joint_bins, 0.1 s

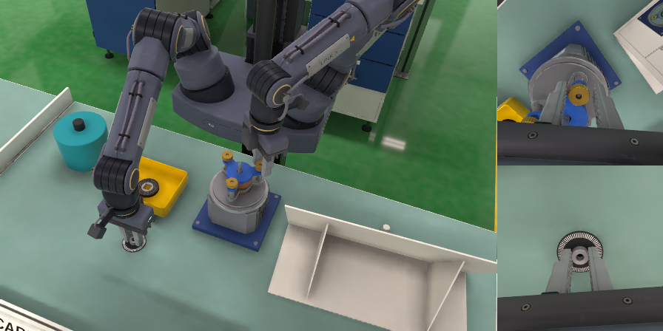R joints -26 66 -30 60 8 63 8, 611 -80 17, -1 0 -100, 1 -100 0, 18. L joints 3 19 25 103 -29 70 171, 419 155 176, 0 0 -100, 67 74 0, 31. Torso joints 478. Base. Camera 1066 334 916, -64 -21 -74, -36 93 4

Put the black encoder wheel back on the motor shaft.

128 128 128 128 128 128 128 0 101 125 93 128 140 123 126 71 128 128 128 128
